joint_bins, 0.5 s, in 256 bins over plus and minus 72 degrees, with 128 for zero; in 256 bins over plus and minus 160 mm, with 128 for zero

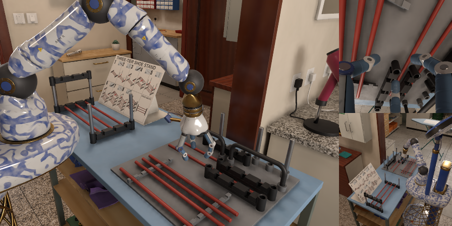R joints 41 45 -3 91 12 39 -43, 472 -355 900, 14 -1 -99, 98 -14 14, 62, tips 0 -39 147, 34 20 147, -33 19 147. Torso joints 579. Base. Camera -102 -852 1366, 62 68 -40, 74 -67 2

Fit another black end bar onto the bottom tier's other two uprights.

142 154 132 80 123 150 109 111 128 128 128 128 128 128 128 128 128 128 128 128 128
